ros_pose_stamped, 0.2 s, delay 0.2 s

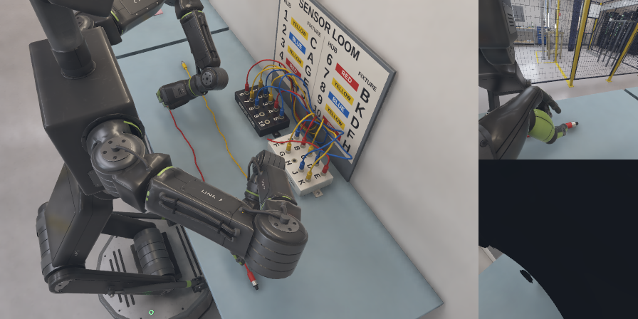R 236 -382 66, -6 -65 -76, -100 2 6, 12, tips 16 28 124, 15 66 126, 6 43 74, -10 40 66, -22 39 60. L 234 234 69, -7 65 -76, 100 4 -7, 12, tips 15 -28 124, 15 -67 125, 6 -44 74, -10 -40 66, -22 -39 60. Base. Camera 68 -683 896, 26 55 -79, 91 -42 0
right_pose: {position: {x: 0.2356, y: -0.3822, z: 0.0657}, orientation: {x: 0.663, y: -0.662, z: 0.225, w: 0.267}}
right_gripper: {position: 0.0121}
right_thumb: {thumb_x: 0.0156, thumb_y: 0.0276, thumb_z: 0.1239}
right_index: {index_x: 0.0152, index_y: 0.0659, index_z: 0.1256}
right_middle: {middle_x: 0.0062, middle_y: 0.0434, middle_z: 0.0740}
right_ring: {ring_x: -0.0097, ring_y: 0.0400, ring_z: 0.0661}
right_little: {little_x: -0.0215, little_y: 0.0387, little_z: 0.0596}
left_pose: {position: {x: 0.2342, y: 0.2340, z: 0.0686}, orientation: {x: -0.659, y: -0.666, z: -0.220, w: 0.272}}
left_gripper: {position: 0.0124}
left_thumb: {thumb_x: 0.0145, thumb_y: -0.0277, thumb_z: 0.1245}
left_index: {index_x: 0.0150, index_y: -0.0665, index_z: 0.1254}
left_middle: {middle_x: 0.0063, middle_y: -0.0436, middle_z: 0.0740}
left_ring: {ring_x: -0.0098, ring_y: -0.0402, ring_z: 0.0657}
left_little: {little_x: -0.0215, little_y: -0.0390, little_z: 0.0597}
base: {forward: 0.0000, left: 0.0000, turn_left: 0.000}

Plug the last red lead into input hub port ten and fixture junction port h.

right_pose: {position: {x: 0.2344, y: -0.3858, z: 0.0408}, orientation: {x: 0.670, y: -0.652, z: 0.226, w: 0.276}}
right_gripper: {position: 0.0119}
right_thumb: {thumb_x: 0.0150, thumb_y: 0.0267, thumb_z: 0.1242}
right_index: {index_x: 0.0154, index_y: 0.0662, index_z: 0.1256}
right_middle: {middle_x: 0.0066, middle_y: 0.0437, middle_z: 0.0746}
right_ring: {ring_x: -0.0098, ring_y: 0.0400, ring_z: 0.0655}
right_little: {little_x: -0.0213, little_y: 0.0386, little_z: 0.0597}
left_pose: {position: {x: 0.2330, y: 0.2385, z: 0.0438}, orientation: {x: -0.668, y: -0.653, z: -0.221, w: 0.282}}
left_gripper: {position: 0.0118}
left_thumb: {thumb_x: 0.0147, thumb_y: -0.0277, thumb_z: 0.1245}
left_index: {index_x: 0.0153, index_y: -0.0663, index_z: 0.1255}
left_middle: {middle_x: 0.0063, middle_y: -0.0437, middle_z: 0.0742}
left_ring: {ring_x: -0.0098, ring_y: -0.0401, ring_z: 0.0657}
left_little: {little_x: -0.0213, little_y: -0.0390, little_z: 0.0597}
base: {forward: 0.0000, left: -0.0001, turn_left: 0.000}
